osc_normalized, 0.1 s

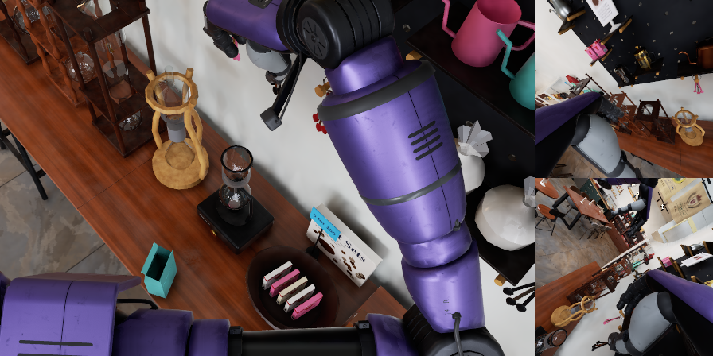R 549 -557 998, 37 -10 -92, 62 77 16, 62, tips 27 31 218, 42 117 220, 11 121 219, -18 70 116, -37 68 104. L 663 -19 1074, 0 0 -100, -100 0 0, 168, tips 26 19 216, 37 -182 218, 7 -183 219, -22 -184 213, -49 -181 180. Camera -84 -546 1674, 49 -6 -87, 2 -100 8

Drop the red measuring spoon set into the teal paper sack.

[0.065, -0.033, -0.078, -0.031, -0.079, 0.076, 0.45, 0.000, 0.022, 0.000, 0.000, -0.013, 0.000, 0.000, 0.020, 0.000, 0.000, 0.000, 0.000, 0.000, 0.000, 0.000, 0.000, 0.000, 0.000, 0.000, 0.000, 0.000, -1.00, 0.000, 0.000, 0.000, 0.000, 0.000, 0.000, 0.000, 0.000, 0.000, 0.000, 0.000, 0.000, 0.000, 0.000, 0.000]
